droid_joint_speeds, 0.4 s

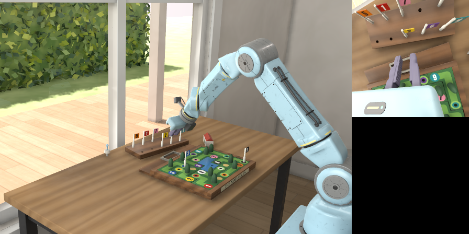R joints -4 39 -20 97 48 20 128, 696 -109 877, 56 -7 -82, -16 -99 -2, 18. Torso joints 423. Base. Camera -131 1047 1407, 56 -77 -31, -80 -60 5

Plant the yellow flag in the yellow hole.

[-0.10, 0.21, -0.14, -0.23, -0.03, 0.06, 0.16, 0.76, 0.000, 0.000, 0.000, 0.000]
